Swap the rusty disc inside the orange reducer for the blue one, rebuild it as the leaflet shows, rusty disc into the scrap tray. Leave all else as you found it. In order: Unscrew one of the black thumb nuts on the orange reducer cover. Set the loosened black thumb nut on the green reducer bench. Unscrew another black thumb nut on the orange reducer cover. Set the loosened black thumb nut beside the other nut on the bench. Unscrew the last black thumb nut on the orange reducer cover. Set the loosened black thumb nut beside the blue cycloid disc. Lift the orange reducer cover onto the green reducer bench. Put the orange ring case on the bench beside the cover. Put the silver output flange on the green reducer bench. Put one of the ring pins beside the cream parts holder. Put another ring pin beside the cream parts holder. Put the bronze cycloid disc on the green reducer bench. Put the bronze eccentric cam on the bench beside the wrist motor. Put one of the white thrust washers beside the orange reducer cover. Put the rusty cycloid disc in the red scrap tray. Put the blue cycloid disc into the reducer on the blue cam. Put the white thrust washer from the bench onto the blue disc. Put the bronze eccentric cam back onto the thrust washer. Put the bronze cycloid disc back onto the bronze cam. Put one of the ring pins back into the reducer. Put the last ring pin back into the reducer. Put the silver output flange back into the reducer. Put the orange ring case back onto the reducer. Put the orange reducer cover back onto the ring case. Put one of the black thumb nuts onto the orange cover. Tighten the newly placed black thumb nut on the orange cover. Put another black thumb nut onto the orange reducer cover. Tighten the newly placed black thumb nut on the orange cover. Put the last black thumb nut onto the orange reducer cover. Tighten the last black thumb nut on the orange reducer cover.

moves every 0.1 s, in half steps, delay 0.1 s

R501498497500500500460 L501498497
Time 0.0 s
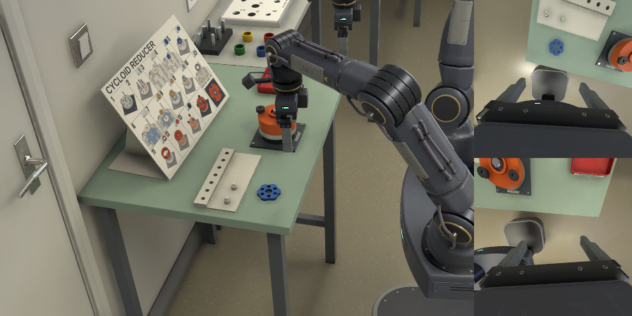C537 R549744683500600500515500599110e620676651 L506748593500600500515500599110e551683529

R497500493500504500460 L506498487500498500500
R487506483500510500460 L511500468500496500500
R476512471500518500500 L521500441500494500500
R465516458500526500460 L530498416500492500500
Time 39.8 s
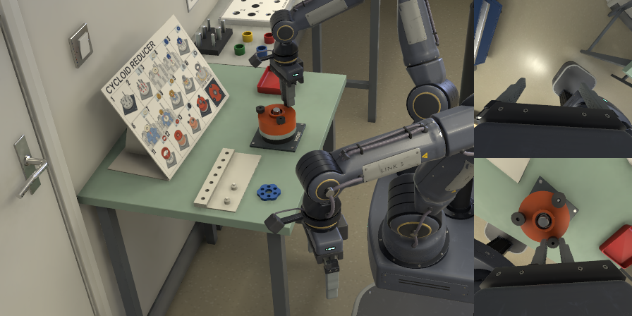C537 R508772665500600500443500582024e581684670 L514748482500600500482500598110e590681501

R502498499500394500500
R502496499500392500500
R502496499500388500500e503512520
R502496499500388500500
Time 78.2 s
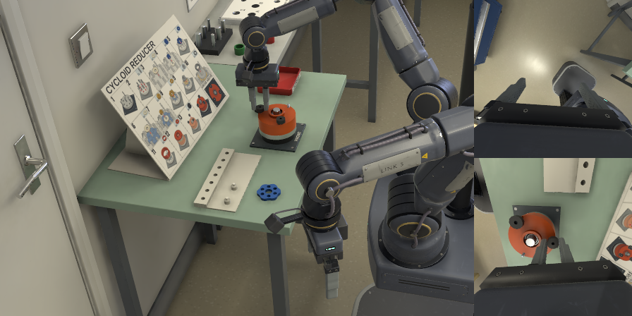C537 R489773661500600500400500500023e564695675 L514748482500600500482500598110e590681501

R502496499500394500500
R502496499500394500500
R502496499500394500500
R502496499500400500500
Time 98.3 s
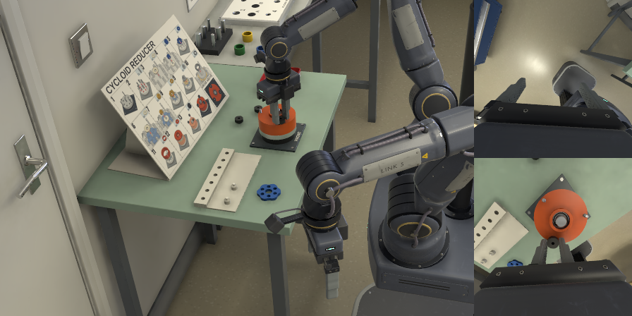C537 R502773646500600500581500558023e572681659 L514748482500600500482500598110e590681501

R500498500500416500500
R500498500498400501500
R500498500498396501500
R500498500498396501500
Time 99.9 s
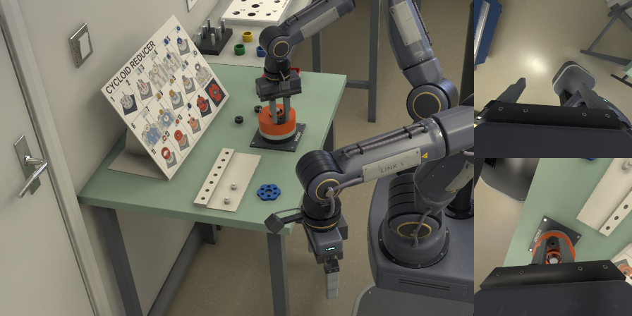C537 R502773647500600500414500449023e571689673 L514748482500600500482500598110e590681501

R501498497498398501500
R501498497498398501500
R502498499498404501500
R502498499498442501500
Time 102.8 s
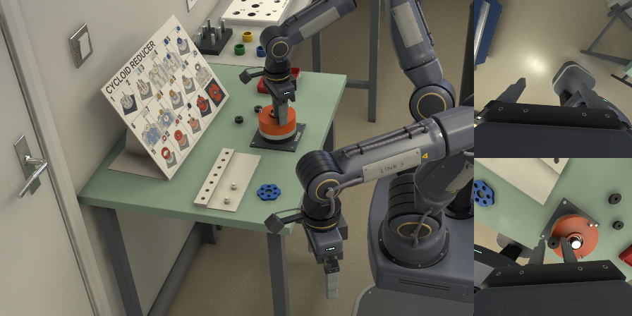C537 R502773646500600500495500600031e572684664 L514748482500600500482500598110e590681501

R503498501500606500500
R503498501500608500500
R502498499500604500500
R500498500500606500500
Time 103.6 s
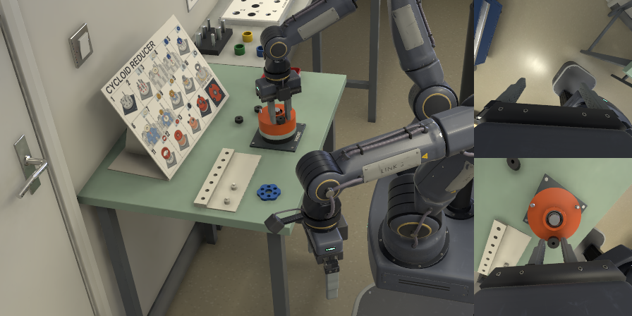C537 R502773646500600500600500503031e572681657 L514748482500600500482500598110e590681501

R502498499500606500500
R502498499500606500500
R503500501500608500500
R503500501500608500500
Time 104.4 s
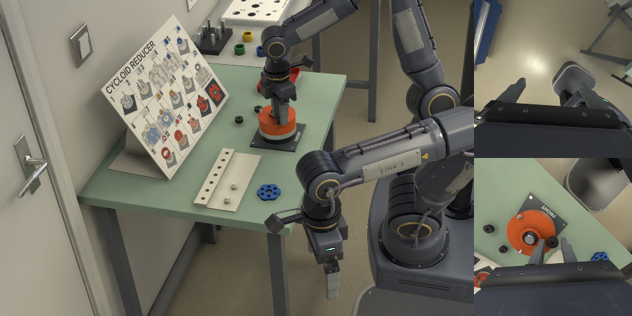C537 R502773646500600500541499409031e571679650 L514748482500600500482500598110e590681501

R502498499500500500481
R502498499
hold
R503500501
hold
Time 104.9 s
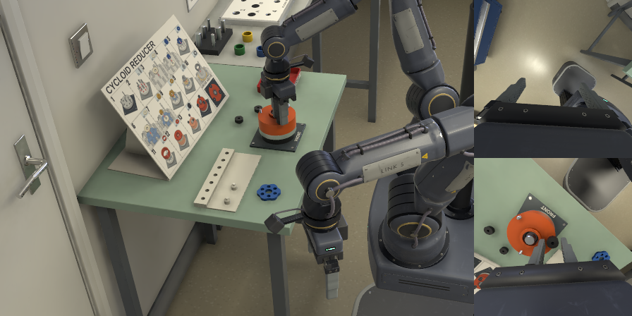C537 R502773646500600500541500409024e571679650 L514748482500600500482500598110e590681501

hold
hold
hold
R503500501500456500500
R503498501498410501500
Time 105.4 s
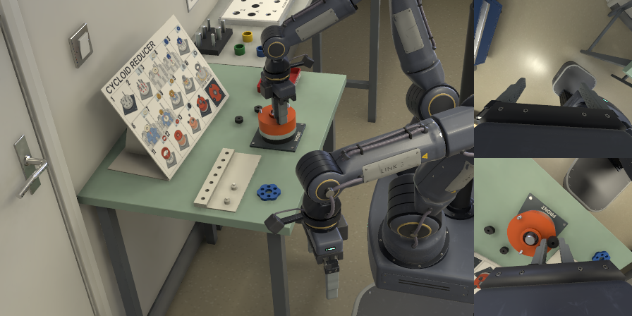C537 R502773646500600500552500415024e572679651 L514748482500600500482500598110e590681501

R503498501498394501500
R503498501500394500500
R503498501500394500500
R503498501498392501500
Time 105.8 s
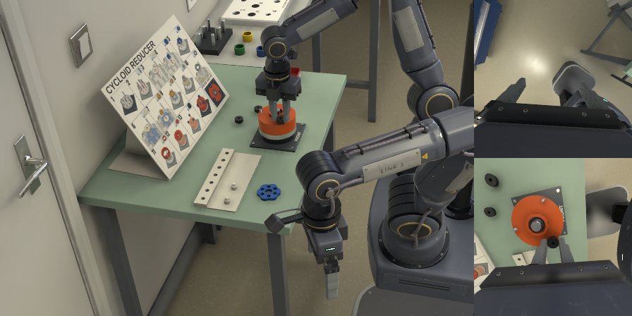C537 R502773646500600500597500477024e572680654 L514748482500600500482500598110e590681501

R503498501498392501500
R501498502501394502500e500508523
R501498502501392502500
R500498500501394502500
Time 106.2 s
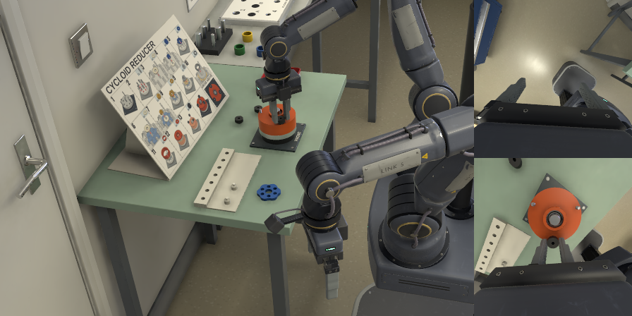C537 R502773646500600500584500554024e572681659 L514748482500600500482500598110e590681501

R500498500501394502500
R500498500498394501500
R500498500498394501500
R500498500499396503500
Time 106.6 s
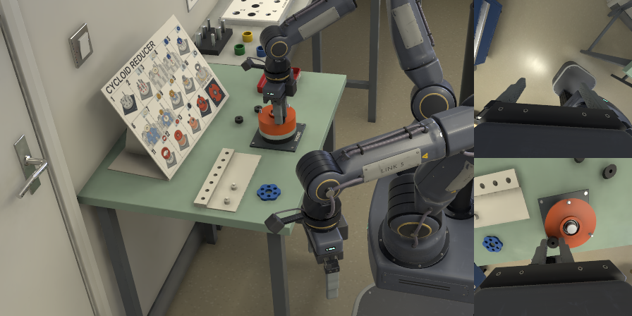C537 R502773646501600500520500598024e572683662 L514748482500600500482500598110e590681501

R500498500499394503500
R500498500499394503500
R500498500498396501500
R499498498498392501500
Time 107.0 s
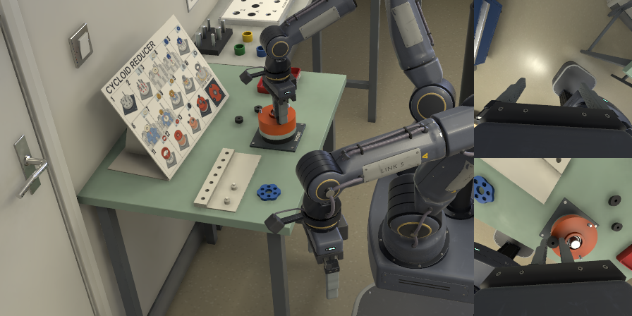C537 R502773647500600500437500577024e572685666 L514748482500600500482500598110e590681501

R499498498498394501500
R499498498498394501500e498514524
R501498497498392501500
R501498497498392501500
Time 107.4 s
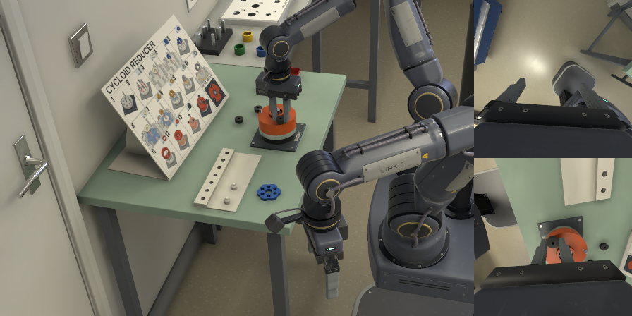C537 R502773647500600500400500509024e572687670 L514748482500600500482500598110e590681501

R501498497498394501500
R501498497498396501500
R501498497498394501500
R501498497500394500500
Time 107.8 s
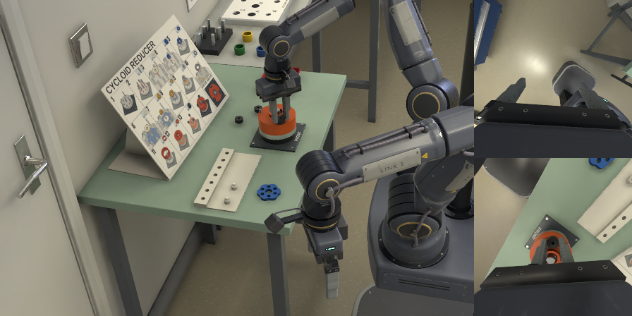C537 R502773647500600500424500435024e571690674 L514748482500600500482500598110e590681501

R501498497500396500500
R502498499498402501500
R502498499498436501500e498514518
hold
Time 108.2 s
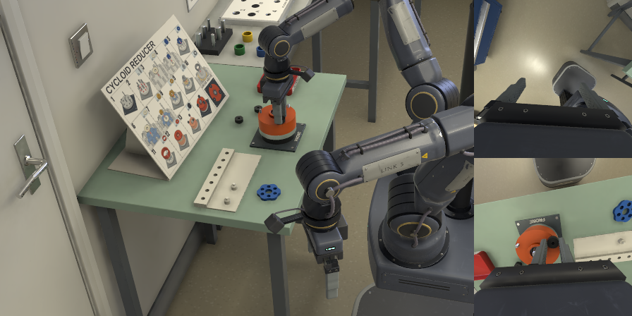C537 R502773646500600500471500404023e571693678 L514748482500600500482500598110e590681501

hold
hold
R502498499500500500510
R502498499500500500508
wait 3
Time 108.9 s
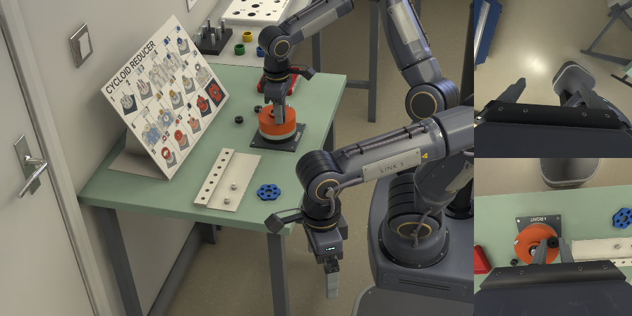C537 R502773646500600500471500404032e570693678 L514748482500600500482500598110e590681501

hold
R502500499498524501500
R502500499500566500500
R502498499500596500500
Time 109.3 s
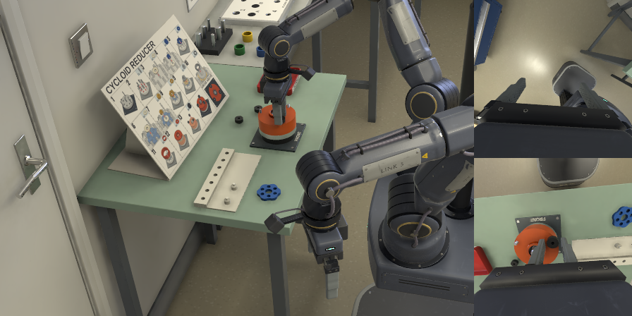C537 R502773646500600499458499409031e571692677 L514748482500600500482500598110e590681501

R502498499500604500500
R503498501500606500500
R503498501500608500500
R502498499500606500500
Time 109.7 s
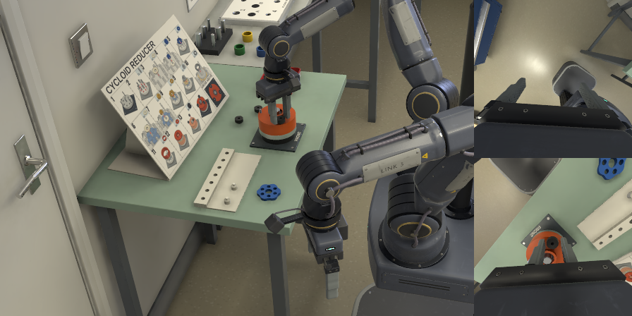C537 R502773646500600499407500464031e572688672 L514748482500600500482500598110e590681501

R502500499500606500500
R503500501499608498500
R503498501499608498500e501494487
R502498499502606499500
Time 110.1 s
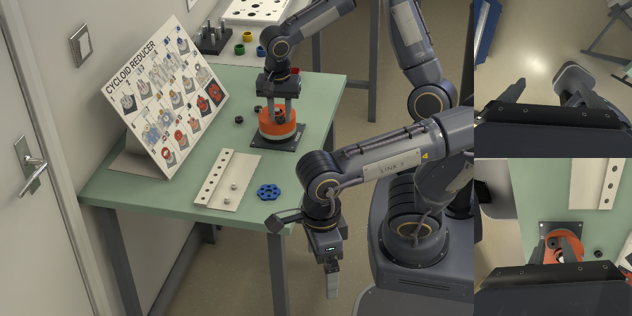C537 R502773646500600499409501542031e572686668 L514748482500600500482500598110e590681501

R502498499502606499500
R502498499500604500500
R503500501500606500500
R503500501500608500500
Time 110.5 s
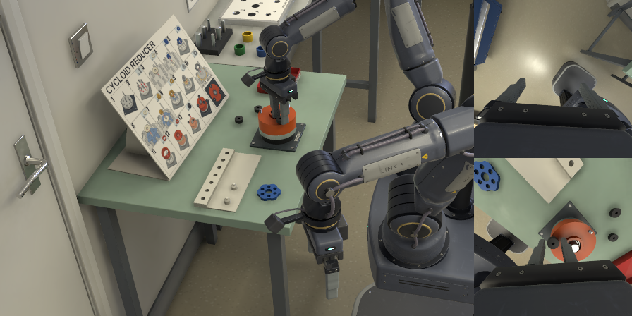C537 R502773646500600500476500597031e572684664 L514748482500600500482500598110e590681501

R502498499500606500500
R502498499500606500500
R503500501500606500500
R501500502500606500500
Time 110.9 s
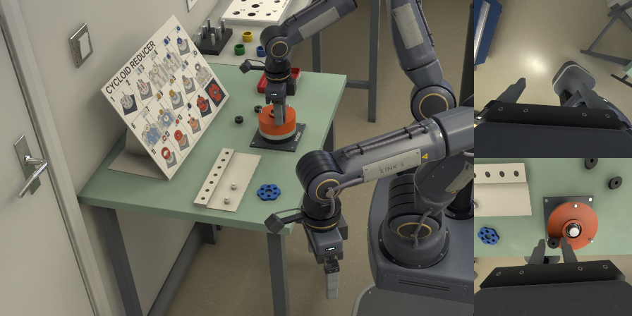C537 R502773646500600500552500585031e572682660 L514748482500600500482500598110e590681501

R500498500500604500500
R502498499500606500500
R503500501500606500500
R503500501500606500500e499496492
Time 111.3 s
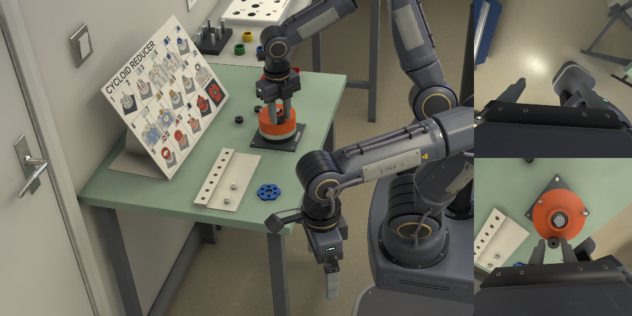C537 R502773646500600500597500523031e572681656 L514748482500600500482500598110e590681501

R502500499500606500500
R503500501500606500500
R502498499500606500500
R502498499500606500500
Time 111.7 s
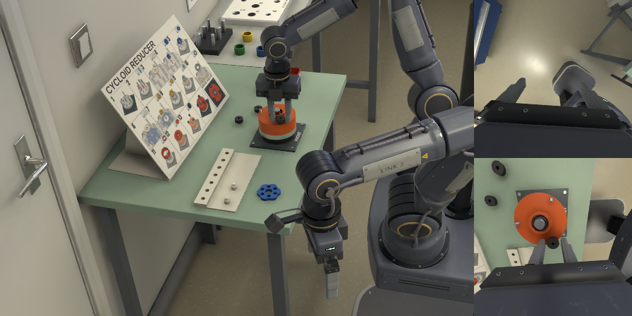C537 R502773646500600500590500456031e572680653 L514748482500600500482500598110e590681501

R501498502500608500500
R503500501500584500500
R502500499500540500500
hold
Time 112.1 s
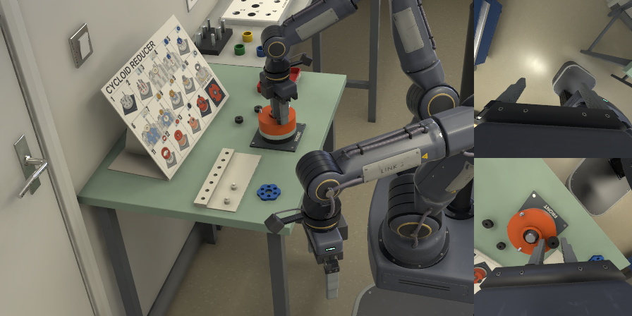C537 R502773646500600499542499409031e572679650 L514748482500600500482500598110e590681501

hold
R503498501500498500480
hold
hold
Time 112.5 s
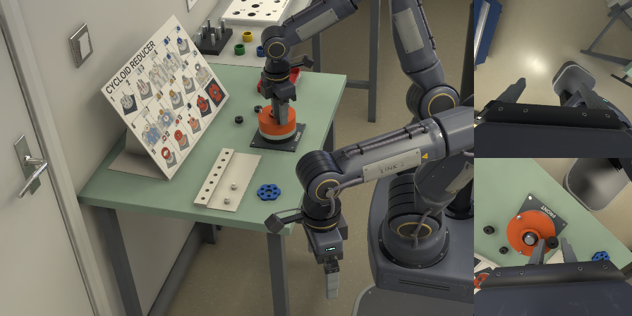C537 R502773646501600499542499409031e572679650 L514748482500600500482500598110e590681501

hold
hold
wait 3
R502498499501456502500
R502498499501412502500
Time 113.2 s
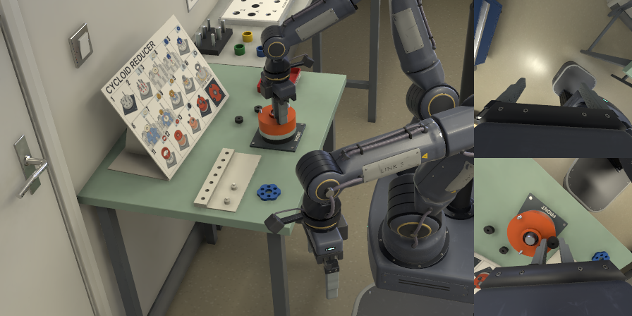C537 R502773646500600500553499415023e572679651 L514748482500600500482500598110e590681501

R502498499501396502500
R502498499501394502500
R502498499498394501500
R502498499498396501500
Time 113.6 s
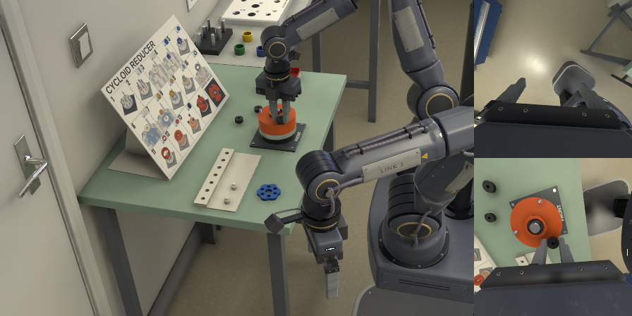C537 R502773646501600500595499468023e572680655 L514748482500600500482500598110e590681501

R502498499499392503500
R502498499499392503500
R500498500498394501500
R500498500498396501500
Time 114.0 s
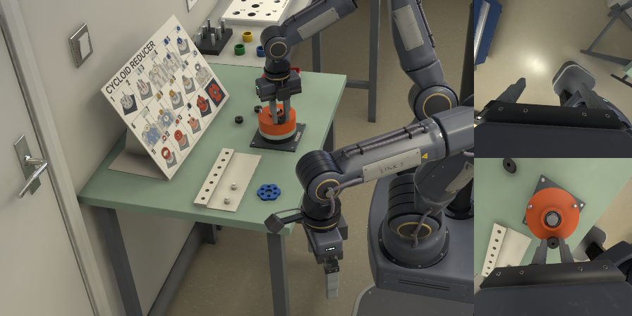C537 R502773646501600500585500553023e572681658 L514748482500600500482500598110e590681501

R500498500499392503500e502510523
R500498500499394503500
R500498500499392503500
R500498500498392501500
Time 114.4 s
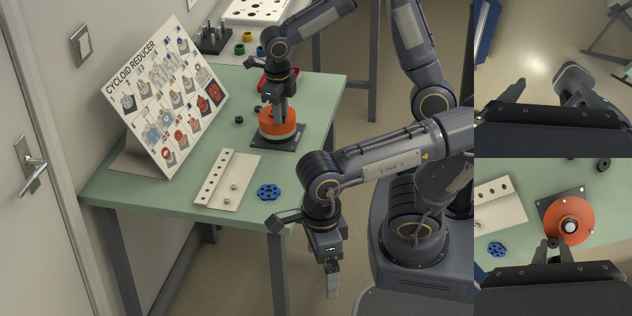C537 R502773646500600500521500598023e572683662 L514748482500600500482500598110e590681501

R500498500498392501500
R500498500498396501500
R500498500498394501500
R500498500498392501500
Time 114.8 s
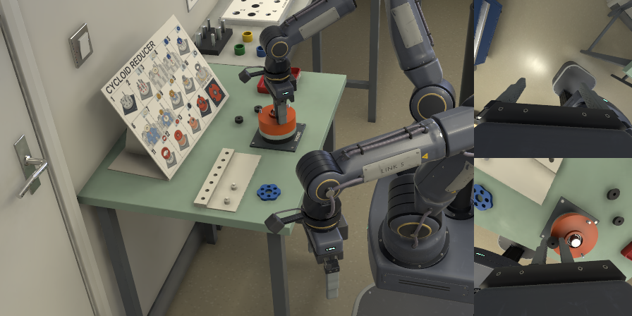C537 R502773646501600500453500589023e572685665 L514748482500600500482500598110e590681501

R500498500498394501500
R501498497498394501500
R501498497498394501500e498514524
R501498497498396501500
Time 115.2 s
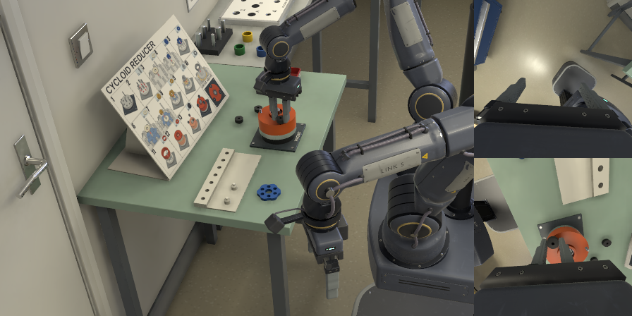C537 R502773647500600500404500529023e572687670 L514748482500600500482500598110e590681501

R501498497498392501500
R501498497498394501500
R502498499498396501500
R502498499498394501500
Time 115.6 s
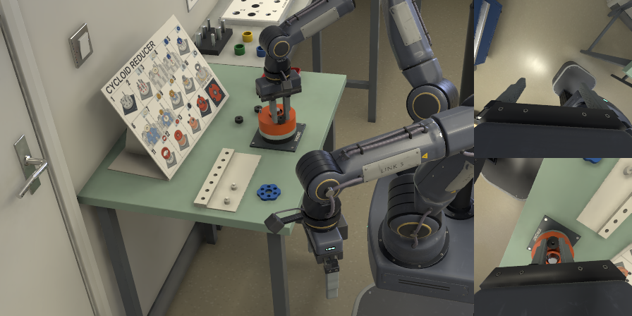C537 R502773647500600500412500452023e571690674 L514748482500600500482500598110e590681501

R502498499498392501500
R502498499498402501500
R502498499498438501500
hold
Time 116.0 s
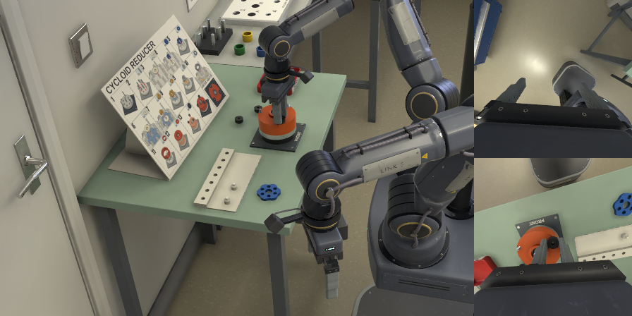C537 R502773646500600500470500405023e571693677 L514748482500600500482500598110e590681501

hold
hold
R502498499498500501510
R502498499498500501508
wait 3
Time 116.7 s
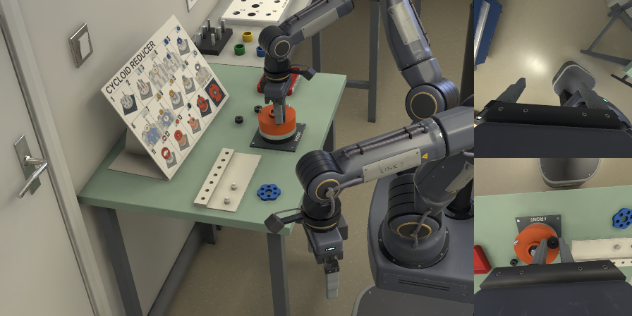C537 R502773646500600500471500404031e571693677 L514748482500600500482500598110e590681501

hold
R502498499500524500500
R502498499500566500500e501492491
R502498499500594500500
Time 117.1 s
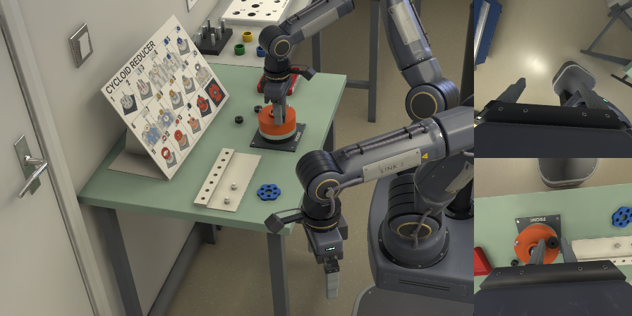C537 R502773646500600499459499409031e571692676 L514748482500600500482500598110e590681501

R503500501500606500500
R502500499500606500500
R503498501499606498500
R503498501499604498500
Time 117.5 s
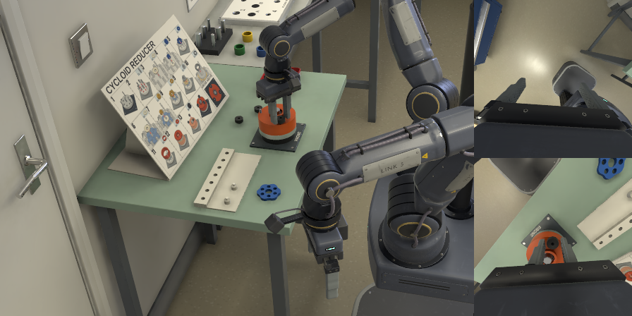C537 R502773646500600499404500473031e572689672 L514748482500600500482500598110e590681501

R503498501502608499500
R502498499502604499500
R502498499500606500500
R500500500500608500500
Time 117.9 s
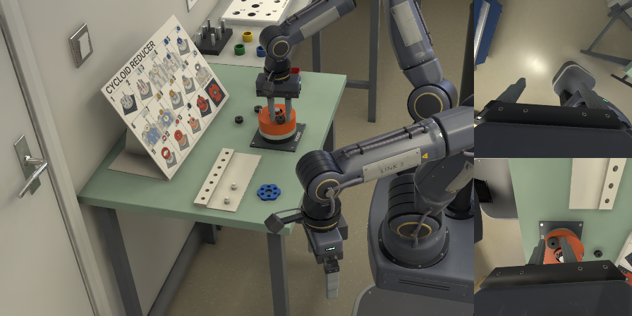C537 R502773646500600500409500541031e572686668 L514748482500600500482500598110e590681501

R502500499500608500500
R503498501500608500500e502494489
R503498501500604500500
R501498502500606500500
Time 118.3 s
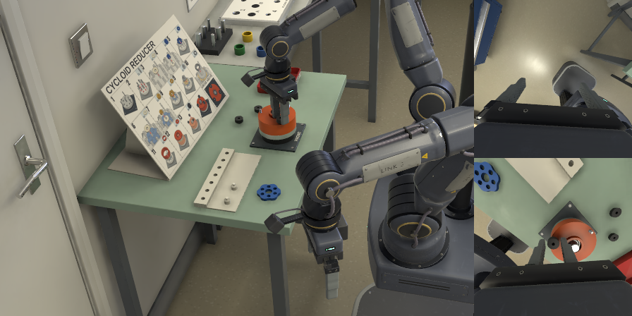C537 R502773646500600500466500594031e572684665 L514748482500600500482500598110e590681501

R502498499500608500500
R502498499500604500500
R502500499500604500500
R502500499500608500500
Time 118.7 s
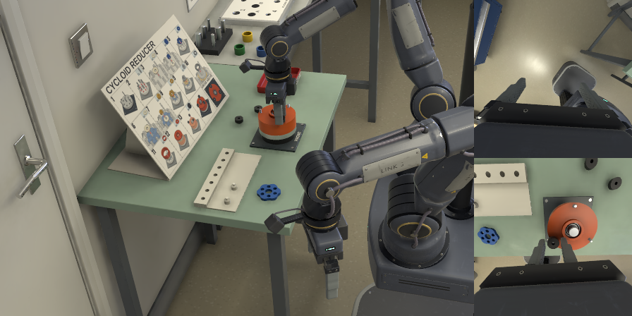C537 R502773646500600500552500586031e572682661 L514748482500600500482500598110e590681501

R503498501500608500500
R503498501500604500500
R502498499500606500500
R502500499500606500500
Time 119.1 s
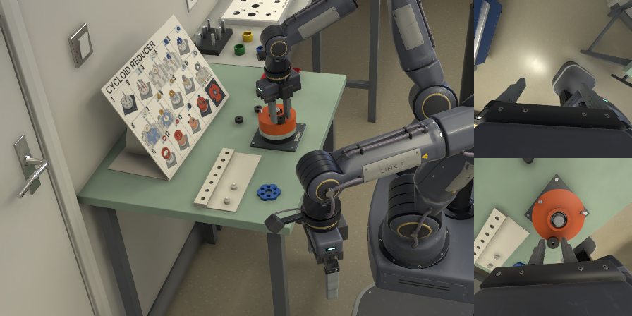C537 R502773646500600500597500523031e572681657 L514748482500600500482500598110e590681501

R501500502500608500500
R503500501500608500500
R502498499500606500500
R502498499500606500500e500496489
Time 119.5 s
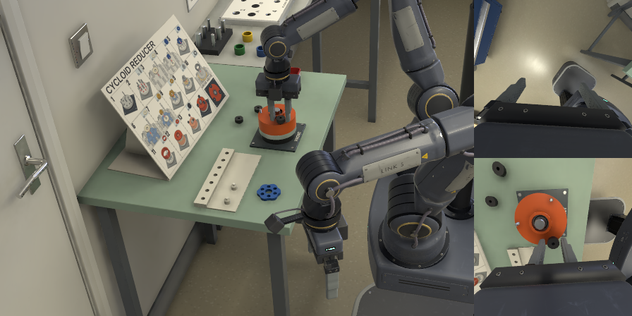C537 R502773646500600500589500455031e572679653 L514748482500600500482500598110e590681501

R500498500500606500500
R503500501500582500500
R503500501500538500500
hold
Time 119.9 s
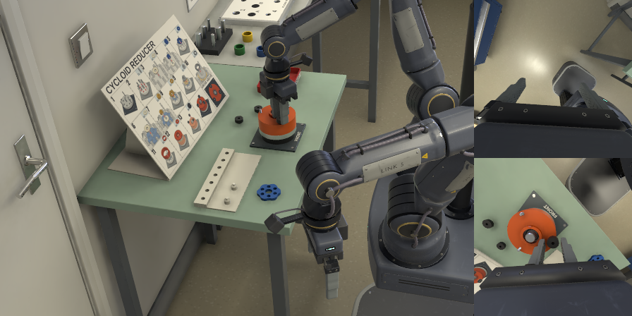C537 R502773646500600500543499410031e572679651 L514748482500600500482500598110e590681501

hold
R503498501500500500481
hold
hold
hold
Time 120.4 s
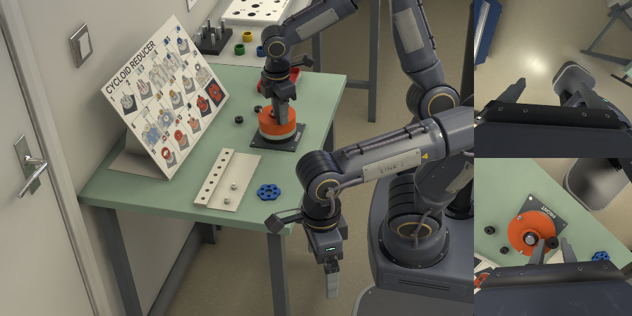C537 R502773646501600500542499409026e572679651 L514748482500600500482500598110e590681501

hold
hold
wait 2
R502498499501456502500
R502498499501412502500
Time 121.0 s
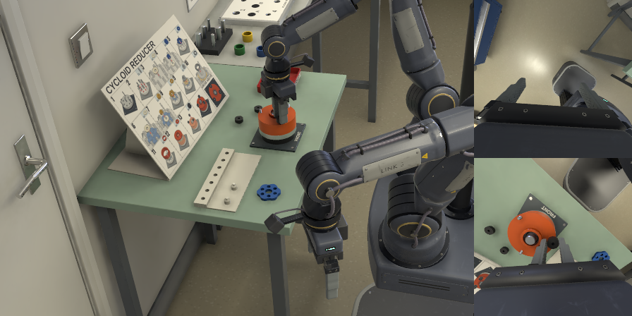C537 R502773646500600500561500420024e572679651 L514748482500600500482500598110e590681501

R502498499500392500500
R502498499498394501500
R502498499499392503500
R502498499499392503500
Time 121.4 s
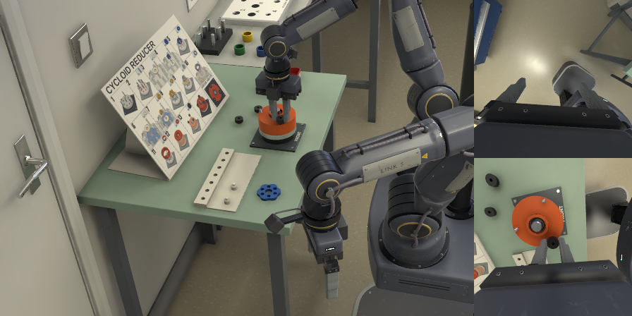C537 R502773646500600500599500487024e572680655 L514748482500600500482500598110e590681501

R502498499500394500500
R502498499500394500500
R502498499499394503500
R502498499498392501500
